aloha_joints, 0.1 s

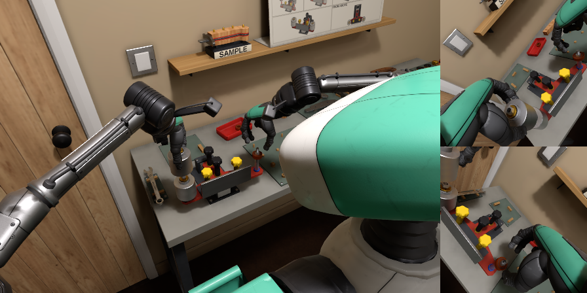R joints 120 53 -93 124 77 -72 57, 471 -87 166, 2 0 -100, 95 31 2, 41, tips 14 19 124, 24 75 126, 5 74 126, -10 41 66, -21 39 59. L joints 135 60 -102 120 92 -69 41, 469 136 218, 0 -1 -100, -92 38 0, 45, tips 15 -15 125, 25 -75 126, 6 -75 125, -10 -43 56, -22 -42 51. Torso joints 220. Base. Camera -24 263 627, 71 -34 -62, -46 -88 -5
[2.360, 1.046, -1.776, 2.102, 1.611, -1.199, 0.713, 0.47, 0.015, -0.015, 0.125, 0.025, -0.075, 0.126, 0.006, -0.075, 0.125, -0.010, -0.043, 0.056, -0.022, -0.042, 0.051, 2.087, 0.918, -1.624, 2.157, 1.340, -1.256, 0.993, 0.43, 0.014, 0.019, 0.124, 0.024, 0.075, 0.126, 0.005, 0.074, 0.126, -0.010, 0.041, 0.066, -0.021, 0.039, 0.059, 0.220, 0.000, 0.000, 0.000]

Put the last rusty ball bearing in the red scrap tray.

[2.361, 1.045, -1.774, 2.102, 1.613, -1.201, 0.713, 0.31, 0.019, -0.058, 0.110, 0.022, -0.052, 0.119, 0.005, -0.054, 0.118, -0.010, -0.043, 0.055, -0.021, -0.042, 0.051, 2.073, 0.921, -1.632, 2.164, 1.321, -1.247, 1.002, 0.42, 0.015, 0.019, 0.124, 0.024, 0.074, 0.126, 0.006, 0.074, 0.126, -0.010, 0.040, 0.065, -0.021, 0.039, 0.059, 0.221, 0.000, 0.000, 0.000]
